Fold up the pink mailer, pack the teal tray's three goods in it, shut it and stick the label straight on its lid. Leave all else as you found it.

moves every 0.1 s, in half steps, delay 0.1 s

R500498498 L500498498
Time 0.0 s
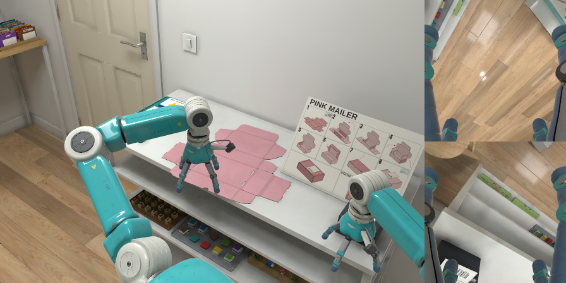C534 R590702427499600500430500572126t500427623i572500623m500572623r428500623e611659359 L492684480500600500570500429126t500573623i573500623m500427623r427500623e424646460

R498490498e501510504 L498490498
R498474498e500522508 L498476498e500494508
R498460498e496518511 L498460498e502494516
R500456498e492506510 L498456498e502492518
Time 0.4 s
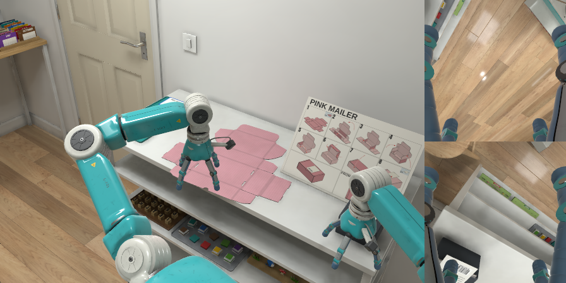C534 R589699427499600500430499572126t500427623i572500623m500572623r428500623e611661360 L492680480500600500570500428126t500573623i573500623m500427623r427500623e425645460

R500460498e490502510 L498458500e504494518
R500472498e490508510 L500470500e506502517
R498490500e492518510 Le507514515
Re494514508
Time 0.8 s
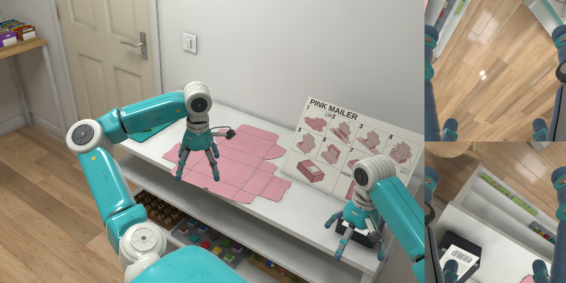C534 R590692427499600500430499572126t500427623i572500623m500572623r428500623e610663362 L492673480500600500570500428126t500573623i573500623m500427623r427500623e426644464

hold
hold
hold
hold
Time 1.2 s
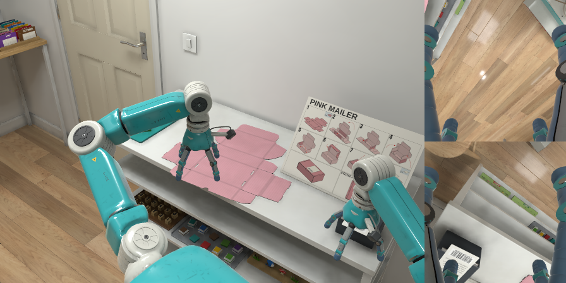C534 R590692427499600500430499572126t500427623i572500623m500572623r428500623e609665363 L492673480500600500570500428126t500573623i573500623m500427623r427500623e426645465

B500500504
B500500511
B500500521
B500501529
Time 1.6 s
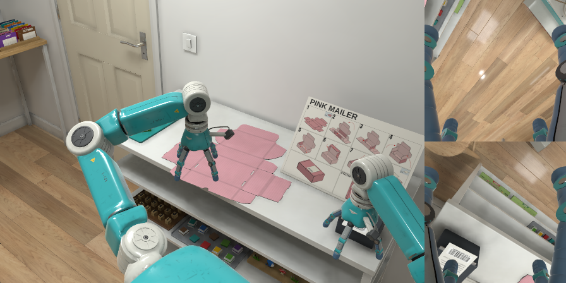C534 R588692429499600500429499570126t500427623i572500623m500572623r428500623e609664364 L490673480500600500571500430126t500573623i573500623m500427623r427500623e425645464

L496498499 B500502535
B500503541
L498498500 B500504547
R498498500 B500506553
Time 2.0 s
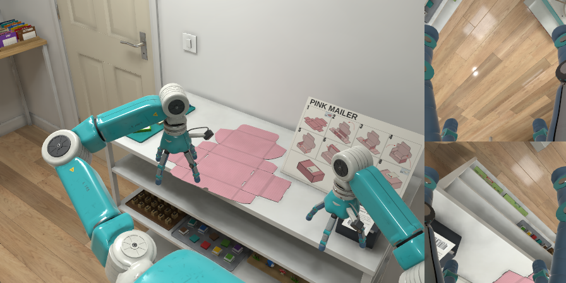C534 R579692437499600500421499562126t500427623i572500623m500572623r428500623e607664374 L475673477500600500579500438126t500573623i573500623m500427623r427500623e414645454

B500507558
L498498498 B500509563
B500511567
R498498500 B500514570
